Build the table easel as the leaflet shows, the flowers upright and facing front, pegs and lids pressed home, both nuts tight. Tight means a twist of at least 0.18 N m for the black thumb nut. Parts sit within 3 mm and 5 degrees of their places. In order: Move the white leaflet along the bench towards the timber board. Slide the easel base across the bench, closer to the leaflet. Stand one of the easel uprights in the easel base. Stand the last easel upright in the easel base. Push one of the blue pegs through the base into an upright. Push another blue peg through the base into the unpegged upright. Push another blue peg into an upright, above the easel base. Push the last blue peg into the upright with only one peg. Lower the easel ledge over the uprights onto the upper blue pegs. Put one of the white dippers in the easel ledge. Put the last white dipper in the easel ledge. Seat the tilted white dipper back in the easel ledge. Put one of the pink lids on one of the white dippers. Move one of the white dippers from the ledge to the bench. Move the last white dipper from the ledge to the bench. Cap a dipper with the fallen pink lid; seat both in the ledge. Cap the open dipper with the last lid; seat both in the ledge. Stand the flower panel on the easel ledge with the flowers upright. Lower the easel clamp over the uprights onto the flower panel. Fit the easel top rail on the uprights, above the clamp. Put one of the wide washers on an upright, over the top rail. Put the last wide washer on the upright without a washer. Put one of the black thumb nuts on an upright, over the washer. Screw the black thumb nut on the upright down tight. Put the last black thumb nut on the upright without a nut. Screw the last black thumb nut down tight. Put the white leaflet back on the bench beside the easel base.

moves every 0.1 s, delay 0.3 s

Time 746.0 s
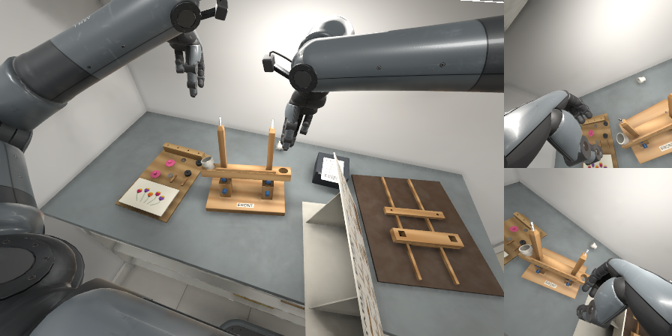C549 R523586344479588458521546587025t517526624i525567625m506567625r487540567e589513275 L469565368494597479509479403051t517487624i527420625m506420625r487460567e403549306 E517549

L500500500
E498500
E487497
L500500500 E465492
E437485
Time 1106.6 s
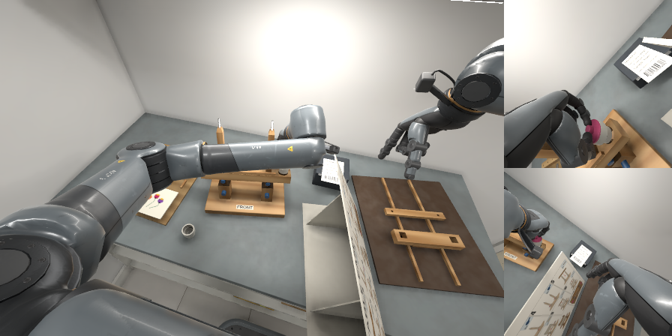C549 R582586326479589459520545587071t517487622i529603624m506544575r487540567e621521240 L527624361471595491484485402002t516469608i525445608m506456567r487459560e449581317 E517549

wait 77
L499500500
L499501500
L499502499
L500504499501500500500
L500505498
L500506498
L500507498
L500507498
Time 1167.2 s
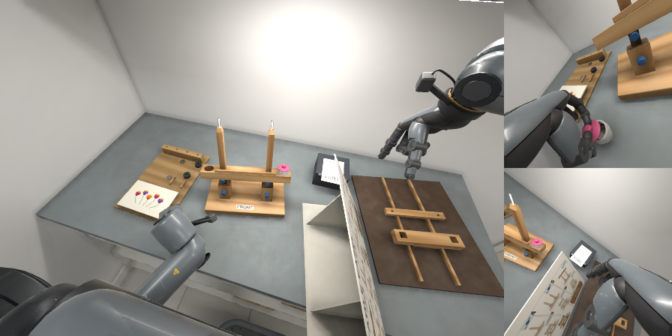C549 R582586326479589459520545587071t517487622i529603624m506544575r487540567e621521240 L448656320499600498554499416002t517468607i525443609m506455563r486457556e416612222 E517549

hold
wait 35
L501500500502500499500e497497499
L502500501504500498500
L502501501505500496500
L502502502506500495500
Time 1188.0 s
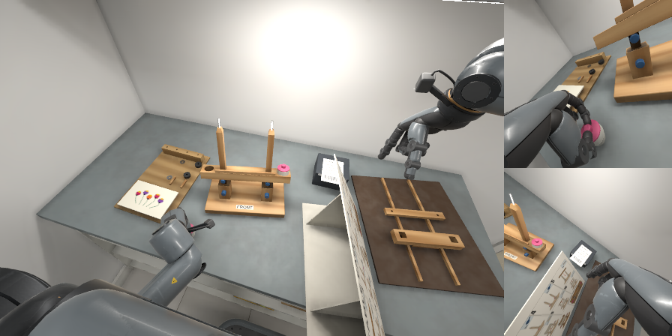C549 R582586326479589459520545587071t517487622i529603624m506544575r487540567e621521240 L450661322507599508554502416003t518468606i525444608m506455563r486457556e416610219 E517549

hold
hold
hold
hold
hold
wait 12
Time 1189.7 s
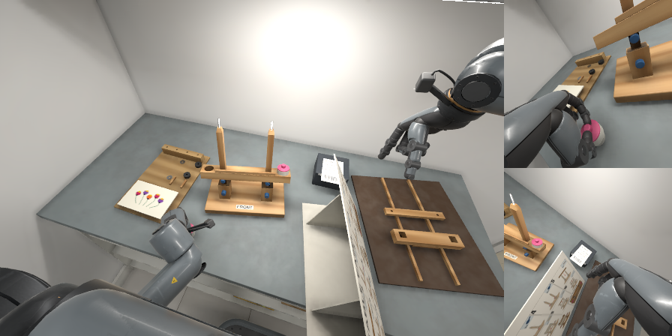C549 R582586326479589459520545587071t517487622i529603624m506544575r487540567e621521240 L450661322507599508554502416003t517468605i525443608m506455563r486457556e416610219 E517549

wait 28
L499510499
L499511499
L499512499
L499513499
L499515499
L499516499
L499517499
L499518499
hold
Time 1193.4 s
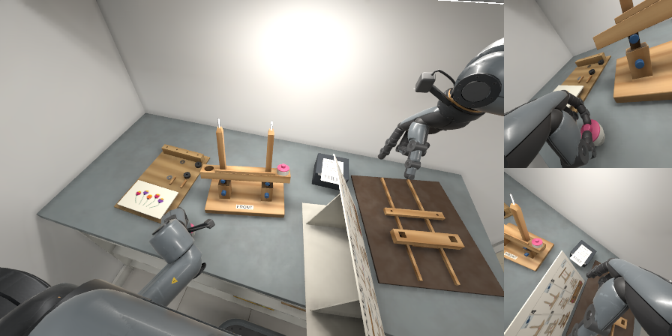C549 R582586326479589459520545587071t517487622i529603624m506544575r487540567e621521241 L450661323507599508554503416003t517468605i525443607m506455563r486457556e416610220 E517549

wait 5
L499516499
L499514499
L499511499
L499508499
L499505499e497499501
L499502499
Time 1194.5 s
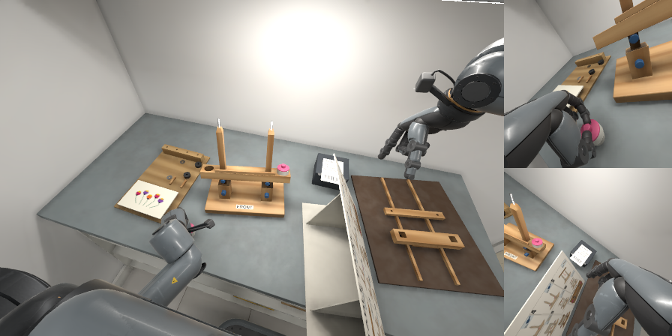C549 R582586326479589459520545587071t517487622i529603624m506544575r487540567e621521241 L450661323507599508554503416002t517468605i525443607m506455563r486457556e416610219 E517549

L499499499
L500497499
L500494500
L500493500t501495499i499506497
L500495500
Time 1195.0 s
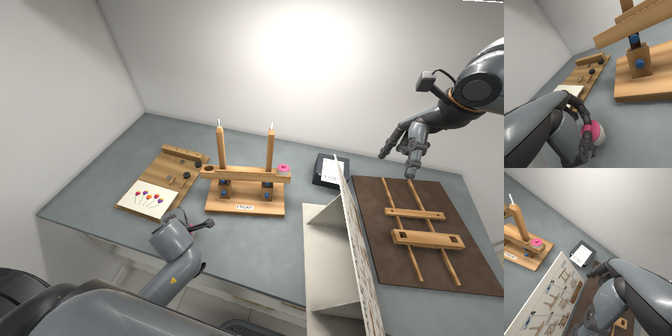C549 R582586325479589459520545587071t517487622i529603624m506544575r487540567e621521240 L450660321507600507554502416002t517467607i525443609m506455563r486457556e415610219 E517549

L500496500
hold
hold
hold
hold
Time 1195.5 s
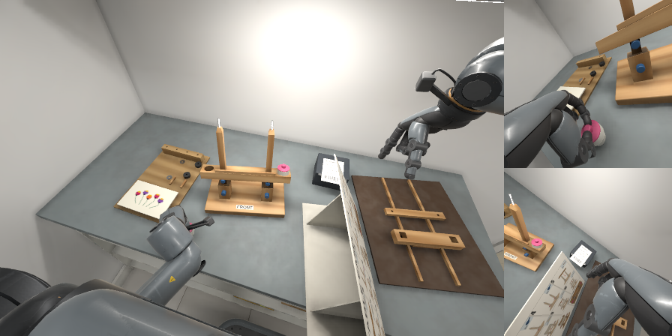C549 R582586326479589459520545587071t517487622i529603624m506544575r487540567e621521240 L450657321507600507554502416002t516467607i525443609m506455563r486457556e415610219 E517549

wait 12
Lt502495498
hold
hold
hold
hold
hold
hold
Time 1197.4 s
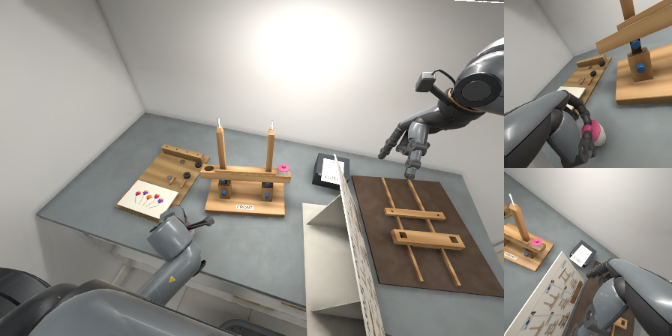C549 R582586326479589459520545587071t517487622i529603624m506544575r487540567e621521240 L450657321507600507554502416002t517467607i525443609m506455563r486457556e415610219 E517549

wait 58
Lt503494498
hold
hold
hold
hold
hold
hold
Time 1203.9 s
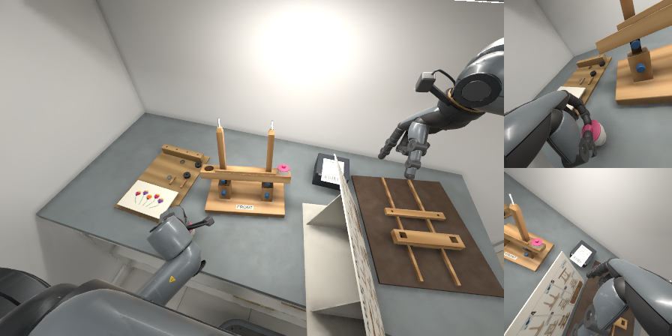C549 R582586326479589459520545587071t517487622i529603624m506544575r487540567e621521240 L450658321507600507554502416002t518467607i525443609m506455563r486457556e415610219 E517549

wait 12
L500498500
L500495501
L499492504501501500500
L497490510503503499500
L493489521506506497500t501494498
L489488532508508496500
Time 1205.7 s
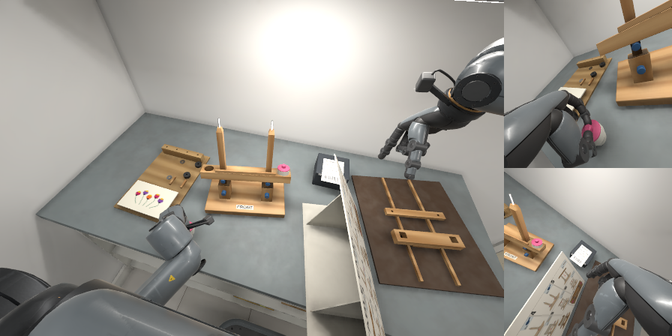C549 R582586326479589459520545587071t517487622i529603624m506544575r487540567e621521240 L450656322507600507554502416002t518467607i525443609m506455563r486457556e415610219 E517549

L487487540508511496500e480495522
L487483546507512496500e476494530
L490476547504512496500
L494469545501513497500
L500463540498512499500
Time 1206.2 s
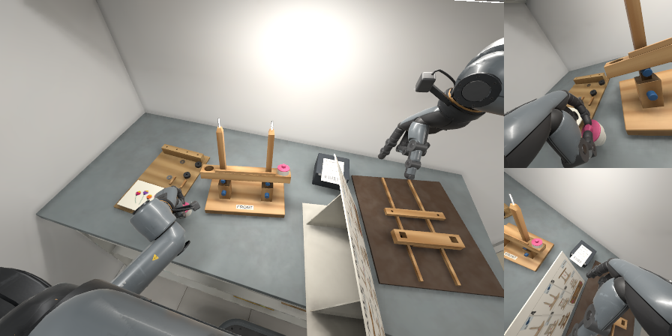C549 R582586326479589459520545587071t517487622i529603624m506544575r487540567e621521240 L445650338515597517541509409002t517467607i525443609m506455563r486457556e409608225 E517549

L506458535496511500500
L514457530493510502500e487482556
L521459526491508504500e495481561
L531467521488506506500e505484564
L537478514487505508500e516488562
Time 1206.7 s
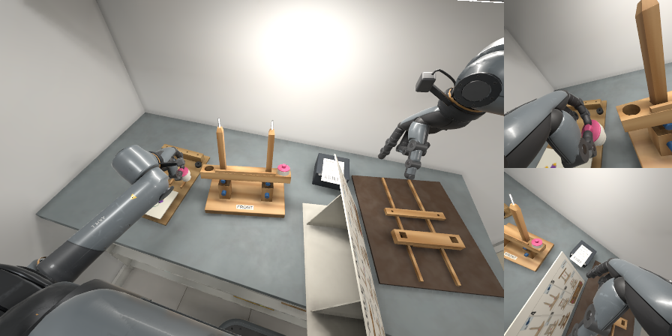C549 R582586326479589459520545587071t517487622i529603624m506544575r487540567e621521240 L446631360521597510520506402002t517467607i525443609m506455563r486457556e398603250 E517549

L536489508488503508500e520492551
L530498503490502507500
L519503500494501504500
L508503499498500502500
L502502499
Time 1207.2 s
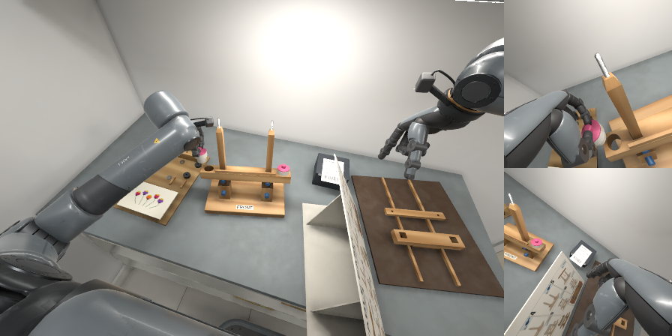C549 R582586325479589459520545587071t517487622i529603624m506544575r487540567e621521240 L462619367508599487511486402002t517467607i525443609m506455563r486457556e402595282 E517549

hold
hold
hold
hold
hold
hold
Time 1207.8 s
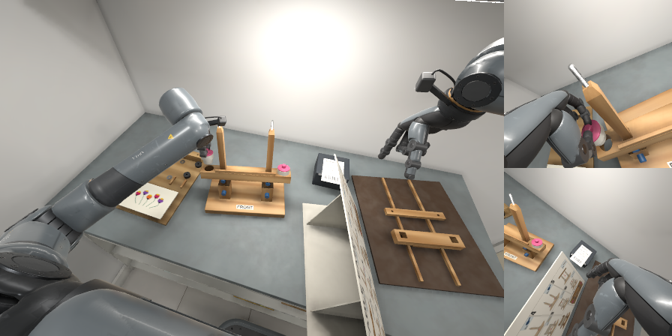C549 R582586326479589459520545587071t517487622i529603624m506544575r487540567e621521240 L466620367505598483511483402002t517467607i525443609m506455563r486457556e406595288 E517549

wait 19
Lt500494497
hold
hold
hold
hold
hold
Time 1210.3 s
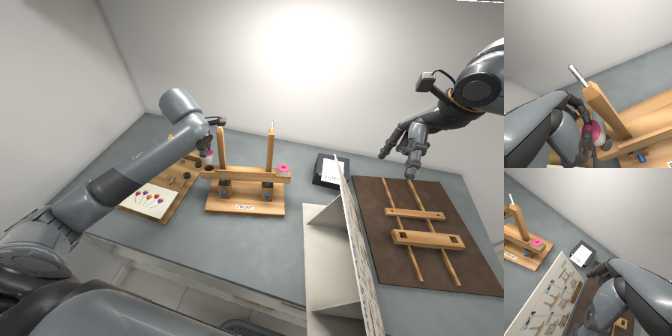C549 R582586326479589459520545587071t517487622i529603624m506544575r487540567e621521240 L466620367505598483511483402001t516467607i525443609m506455563r486457556e406595288 E517549

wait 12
Lt503494498
hold
hold
hold
hold
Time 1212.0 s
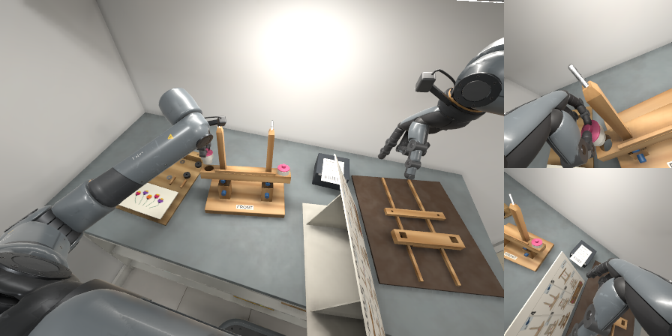C549 R582586326479589459520545587071t517487622i529603624m506544575r487540567e621521240 L466620367505598483511483402001t516467607i525443609m506455563r486457556e406595288 E517549

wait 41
L500502498
L501503497
L501505496
L501507496
L501507497
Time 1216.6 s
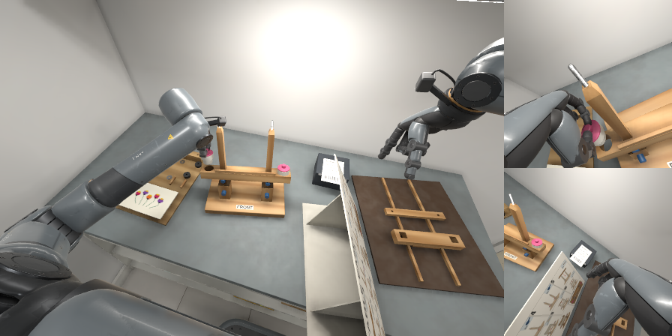C549 R582586326479589459520545587071t517487622i529603624m506544575r487540567e621521240 L466620367505598483511483402002t517467607i525443609m506455563r486457556e406595287 E517549

L501505498
L500503499
hold
hold
hold
